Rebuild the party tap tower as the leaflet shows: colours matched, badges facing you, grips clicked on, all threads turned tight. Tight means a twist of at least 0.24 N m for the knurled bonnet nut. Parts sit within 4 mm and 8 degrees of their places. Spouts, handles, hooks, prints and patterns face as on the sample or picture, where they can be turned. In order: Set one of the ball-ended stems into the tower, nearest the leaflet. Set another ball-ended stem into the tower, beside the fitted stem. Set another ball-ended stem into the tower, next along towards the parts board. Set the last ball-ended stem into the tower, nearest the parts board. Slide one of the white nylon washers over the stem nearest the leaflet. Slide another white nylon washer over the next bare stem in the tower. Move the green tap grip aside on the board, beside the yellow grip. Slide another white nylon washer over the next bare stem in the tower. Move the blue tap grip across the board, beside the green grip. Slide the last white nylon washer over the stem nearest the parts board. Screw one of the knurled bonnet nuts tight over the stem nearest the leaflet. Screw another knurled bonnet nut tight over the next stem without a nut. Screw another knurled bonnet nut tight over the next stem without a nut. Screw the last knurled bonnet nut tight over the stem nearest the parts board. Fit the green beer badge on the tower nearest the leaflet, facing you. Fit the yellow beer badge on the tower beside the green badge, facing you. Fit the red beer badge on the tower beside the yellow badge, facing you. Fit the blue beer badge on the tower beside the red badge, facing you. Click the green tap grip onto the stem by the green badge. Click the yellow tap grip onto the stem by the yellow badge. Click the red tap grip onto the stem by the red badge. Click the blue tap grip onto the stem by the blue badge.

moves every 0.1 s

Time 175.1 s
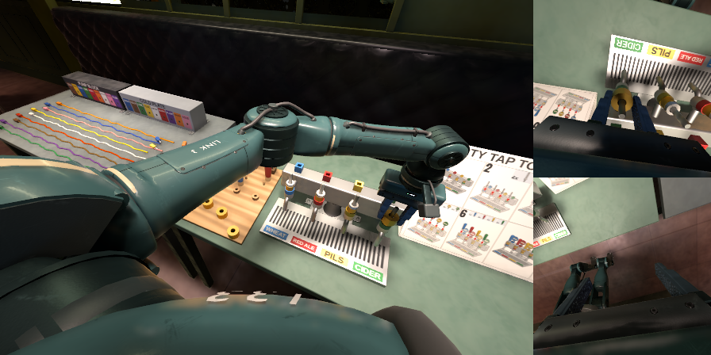C545 R613556244500600500586500449110e613512170 L574613328500600500411499546034e500553326 E532545

hold
L500499501500522500500
L500499501500544500500
L500498501500554500500
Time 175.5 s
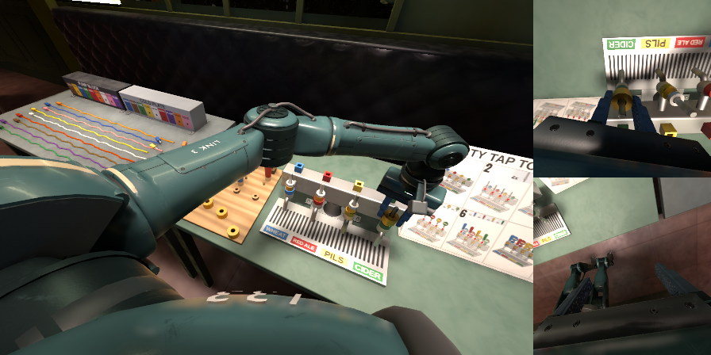C545 R613556244500600500586500449110e613512170 L574613328499600500430499571034e500553326 E532545

L500498500500551500500
L501498500500533500500
hold
hold
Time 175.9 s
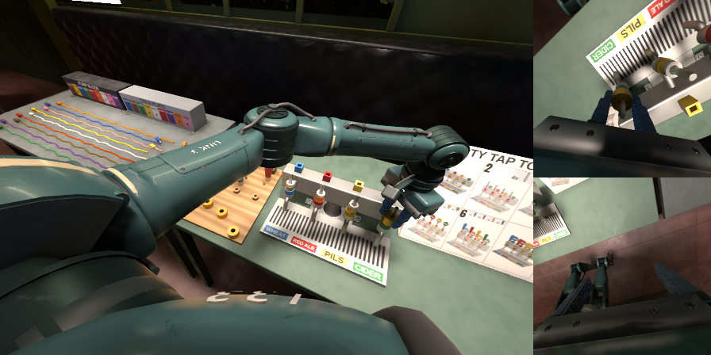C545 R613555244500600500586500449110e613512170 L574613328499600500471499596034e500553326 E532545

hold
L501498500500500500510
L501498500500500500508
L500499500
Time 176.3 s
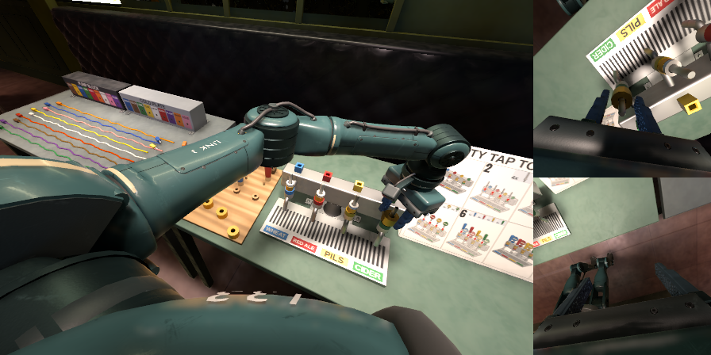C545 R613556244500600500586500449110e613512170 L574613329500600501471499596044e500552326 E532545

L499501499500500500500
L499501499500488500500e499498501
L500501500500467500500
L500500500500451500500
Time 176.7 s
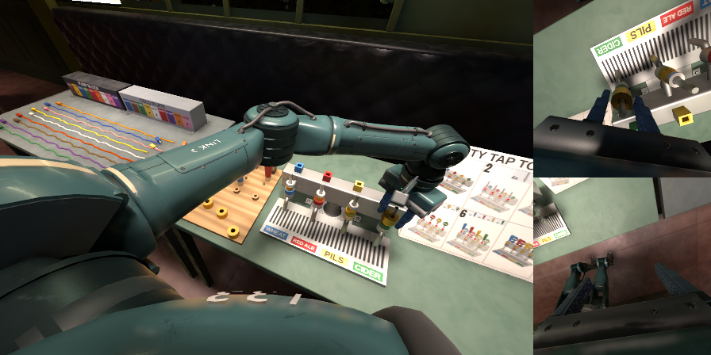C545 R613556244500600500586500449110e613512170 L574613329500600501444499583042e500552326 E532545

L500500500500445500500
L500500500500445500500e500500500
L500500500500445500500
L500499500500445500500
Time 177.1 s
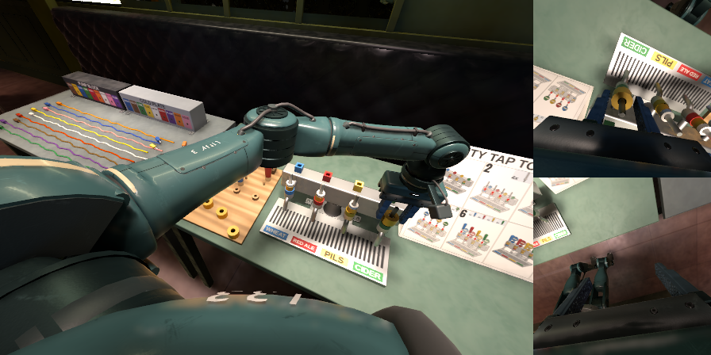C545 R613556244500600500586500449110e613512170 L574613328500600500401500517042e500553326 E532545

L500500500500444500500
L500500500500444500500e500500500
L500500500500445500500
L500500500500445500500
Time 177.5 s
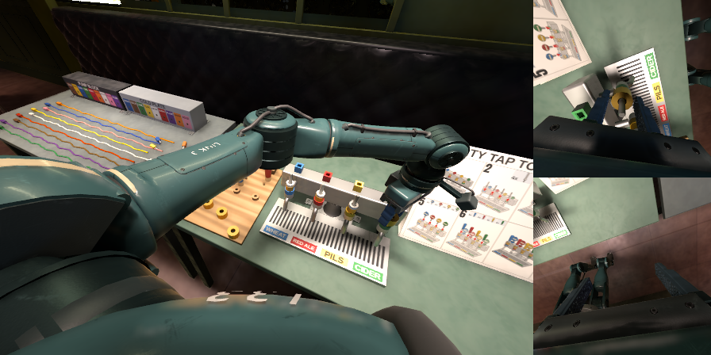C545 R613556244500600500586500449110e613512170 L574613328500600501414500449042e499554326 E532545

L500500500500445500500
L500500500500445500500e500501500
L500500500500445500500
L500500500500444500500
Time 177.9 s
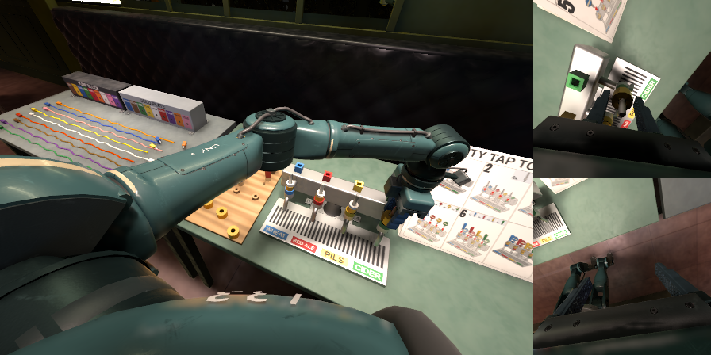C545 R613556244500600500586500449110e613512170 L574613328500600501487501401042e499555326 E532545

L500500500500444500500
L500500500500445500500e502502499
L500500500500445500500
L500500500500445500500
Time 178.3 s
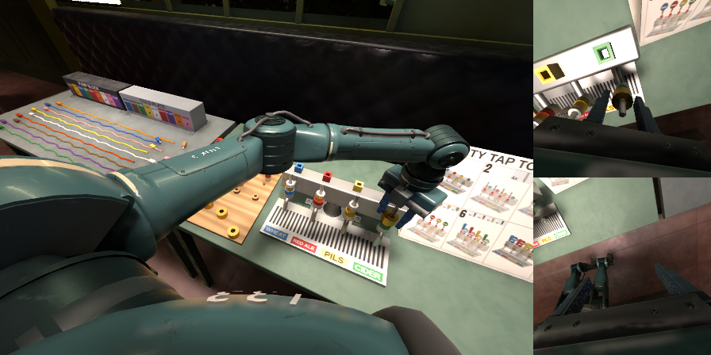C545 R613556244500600500586500449110e613512170 L574613329500600501563501422042e499556325 E532545

L500501500500445500500e499501500
L500500500500445500500
L500499500500445500500
L500500499500444500500
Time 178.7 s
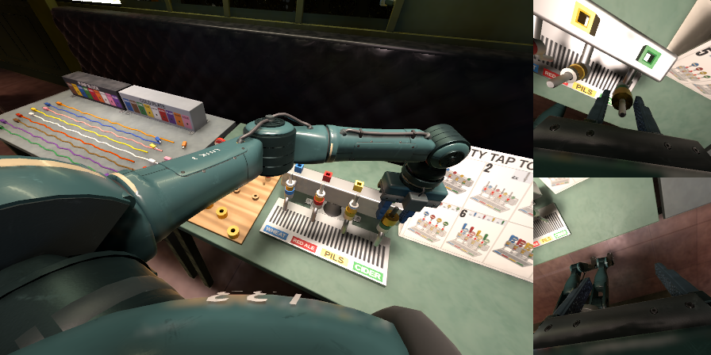C545 R613555244500600500586500449110e613512170 L574613328499600501600501491042e499557325 E532545

L500501500500444500500
L500500500500445500500e500503499
L500500500500445500500
L500500500500457500500
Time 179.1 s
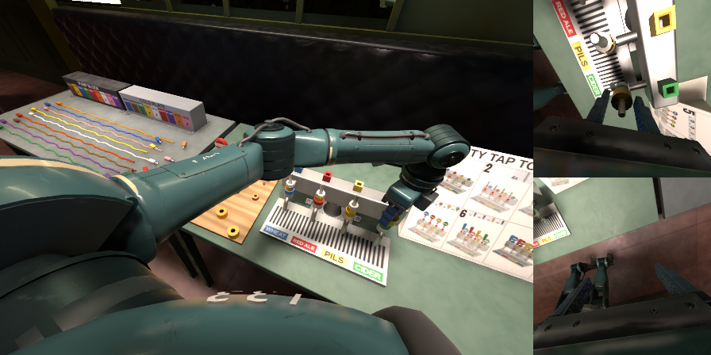C545 R613556244500600500586500449110e613512170 L574613328499600500576500565042e499559324 E532545

L500500500500478500500
hold
hold
L500500500500501500481
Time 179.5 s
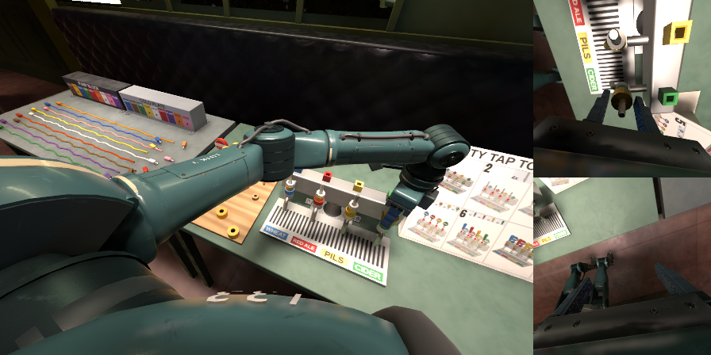C545 R613556244500600500586500449110e613512170 L574613328499600500569500573042e500560324 E532545

hold
hold
hold
L500500500500512500500
